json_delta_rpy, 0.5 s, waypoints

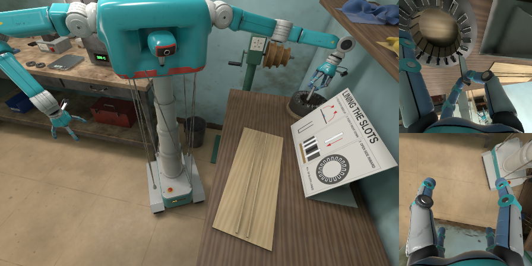R 102 -485 918, -25 2 -97, 87 45 -21, 126, tips 0 -73 123, 72 0 123, 0 72 123, -72 0 123. L 261 739 1086, 9 -33 -94, 93 37 -5, 6, tips 0 11 123, 98 0 107, 0 -9 123, -97 0 107. Base. Camera 933 -70 1605, -67 21 -71, 26 96 3

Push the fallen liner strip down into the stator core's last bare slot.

{"right": {"thumb": {"thumb_x": 0.0, "thumb_y": 0.1, "thumb_z": 0.0}, "index": {"index_x": -0.1, "index_y": 0.0, "index_z": 0.0}, "middle": {"middle_x": 0.0, "middle_y": -0.1, "middle_z": 0.0}, "ring": {"ring_x": 0.1, "ring_y": 0.0, "ring_z": 0.0}}, "left": {"position": {"x": -1.2, "y": -2.1, "z": -13.4}, "rotation": {"roll": -3.1, "pitch": 0.6, "yaw": 0.5}, "thumb": {"thumb_x": 0.0, "thumb_y": 1.0, "thumb_z": 0.9}, "index": {"index_x": -0.1, "index_y": 0.0, "index_z": 0.1}, "middle": {"middle_x": 0.0, "middle_y": 1.4, "middle_z": -0.7}, "ring": {"ring_x": -0.6, "ring_y": 0.0, "ring_z": -0.6}}, "base": {"forward": 0.2, "left": 0.0, "turn_left": 0.0}}
